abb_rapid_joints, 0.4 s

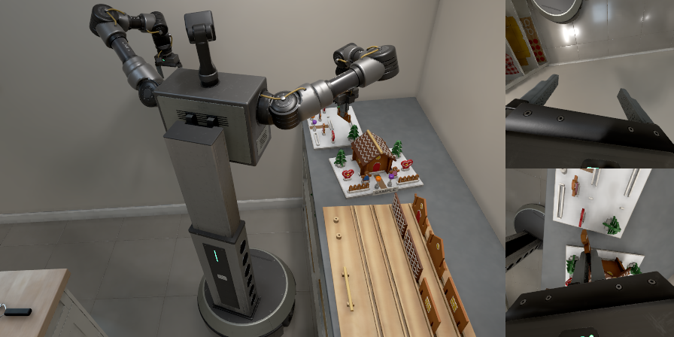R joints 108 50 -119 104 -73 7 -89, 502 -390 209, 0 -1 -100, 77 -63 1, 6. L joints -31 130 24 114 -63 25 139, 440 453 333, 0 0 -100, 0 100 0, 110. Torso joints 905. Base. Camera -920 -602 1189, 66 33 -67, 36 -93 -10
T_ROB_R: MoveAbsJ [108.1,49.9,-119.1,103.7,-72.9,7.3,-88.6], vmax, fine, tool0;
T_ROB_R: g_MoveTo 6.4;
T_ROB_L: MoveAbsJ [-31.1,130.2,24.2,113.8,-63.2,25.0,139.1], vmax, fine, tool0;
T_ROB_L: g_MoveTo 110.0;
Set_torso [905.0];
Set_base [0.0,0.0,0.0];

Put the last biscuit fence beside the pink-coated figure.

T_ROB_R: MoveAbsJ [98.4,41.2,-115.6,102.3,-69.0,1.8,-63.4], vmax, fine, tool0;
T_ROB_R: g_MoveTo 3.9;
T_ROB_L: MoveAbsJ [-31.0,130.1,24.2,113.9,-63.2,25.0,139.2], vmax, fine, tool0;
